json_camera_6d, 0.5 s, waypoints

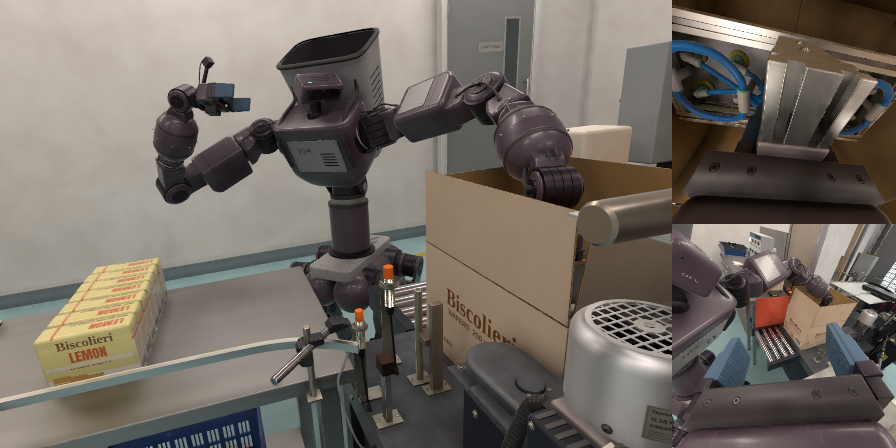R -279 -359 1117, 98 6 -21, -21 -6 -98, 94. L 391 103 727, 9 95 30, -26 -27 93, 40. Camera 433, -8 -95 -29
{"right": {"position": [-0.279, -0.359, 1.117], "rotation": [0.073, -0.996, 0.043, -0.205, -0.057, -0.977], "gripper": 0.094}, "left": {"position": [0.391, 0.103, 0.727], "rotation": [-0.962, 0.158, -0.224, -0.261, -0.268, 0.927], "gripper": 0.040}}

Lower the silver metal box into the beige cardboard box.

{"right": {"position": [-0.279, -0.359, 1.118], "rotation": [0.072, -0.996, 0.044, -0.205, -0.058, -0.977], "gripper": 0.094}, "left": {"position": [0.392, 0.120, 0.733], "rotation": [-0.961, 0.159, -0.227, -0.263, -0.265, 0.928], "gripper": 0.030}}
